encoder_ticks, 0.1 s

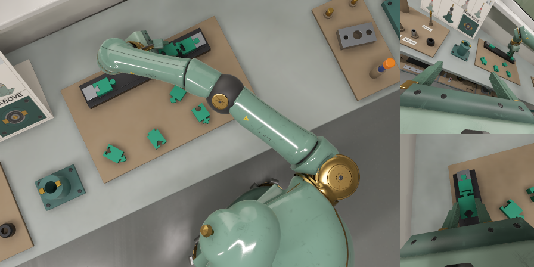R joints 118 -6 -127 32 -133 138 83, 662 -185 74, -17 -61 -77, -96 27 -1, 36. L joints -3 55 82 144 -110 113 -10, 366 378 231, 76 -34 -55, -22 -94 27, 110. Torso joints 153. Base. Camera 308 -3 1363, 9 -7 -99, -68 -73 -1
3387,1983,606,2414,540,3621,2988,36,2019,2678,2983,3682,797,3332,1932,110,153,0,0,2048

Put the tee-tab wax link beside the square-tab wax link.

3397,2022,623,2481,540,3607,3029,26,2019,2679,2982,3682,797,3332,1932,110,153,0,0,2048
